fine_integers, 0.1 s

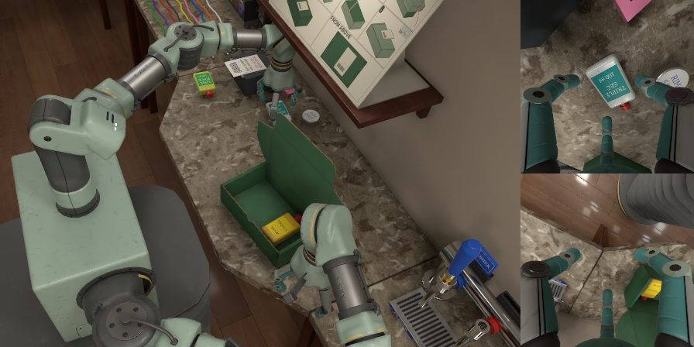R 398 -181 140, 1 0 -100, -1 100 0, 87, tips 0 -52 147, 45 26 147, -44 26 147. L 617 430 49, 0 0 -100, 100 -7 0, 90, tips 0 53 147, 46 -27 147, -45 -27 146. Base. Camera 67 -538 1075, 30 56 -77, 91 -40 7
39818,-18096,14006,-146,31361,17,8734,0,-5211,14707,4463,2554,14662,-4443,2602,14679,61699,42952,4938,22922,21431,20,8969,0,5310,14688,4569,-2651,14656,-4542,-2655,14639,0,0,0

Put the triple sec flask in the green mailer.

39810,-18086,14014,-147,31361,24,8755,0,-5191,14708,4502,2564,14663,-4470,2631,14680,61709,42872,4071,22919,21434,21,9485,0,5710,14688,4969,-2851,14656,-4943,-2855,14639,0,-18,-1
